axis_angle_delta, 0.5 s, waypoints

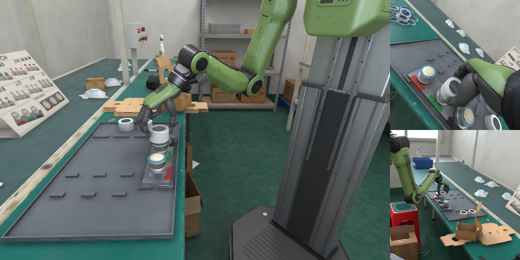R 484 -243 868, 2 0 -100, 95 -30 2, 49, tips 15 15 125, 24 79 125, 6 79 125, -10 42 56. Base. Camera 768 290 1150, -56 -71 -43, -79 61 1

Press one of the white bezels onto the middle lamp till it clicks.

position: -0.1 0.0 -0.7; rotation: 0.40 0.58 -0.71 1.4; gripper: 3.4; thumb: 0.3 3.6 -1.0; index: -0.2 -1.9 -0.4; middle: 0.0 -1.8 -0.5; ring: 0.0 0.0 0.0
base: 0.0 0.0 0.0
